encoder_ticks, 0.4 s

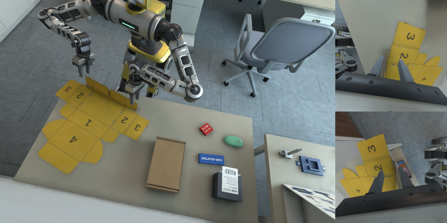R joints 67 51 -77 138 58 -99 172, 347 -171 97, 30 -7 -95, -95 -1 -30, 41. L joints 62 50 -72 139 57 -102 172, 343 173 96, 30 7 -95, 95 1 30, 40. Torso joints 337. Base. Camera 727 512 916, -45 -16 -88, -49 87 9
2806,2624,1173,3615,2712,919,4004,41,2750,2621,1227,3624,2696,890,4004,40,337,0,0,2048

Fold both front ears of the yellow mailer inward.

2710,2626,1151,3600,2582,959,3991,41,2668,2624,1187,3609,2567,937,3999,40,338,0,0,2048
